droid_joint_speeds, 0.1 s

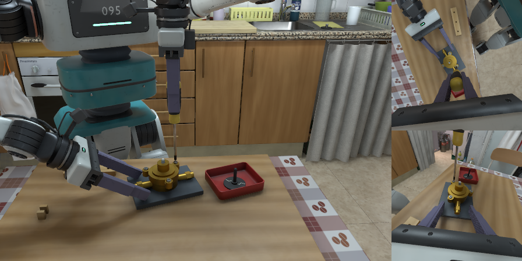R joints 70 56 -100 111 -67 25 -54, 416 -54 43, 13 79 -60, 99 -16 0, 76. L joints 106 22 -90 101 105 -93 -40, 409 46 219, 0 0 -100, -87 49 -1, 28. Torso joints 312. Base. Camera 1007 -245 484, -77 45 -45, 50 87 0

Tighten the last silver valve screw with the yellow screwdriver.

[-0.03, -0.01, 0.00, -0.02, 0.00, -0.02, -0.04, 0.41, 0.20, 0.04, -0.24, 0.09, 0.12, 0.26, 2.22, 1.00, 0.014, 0.000, 0.000, 0.00]
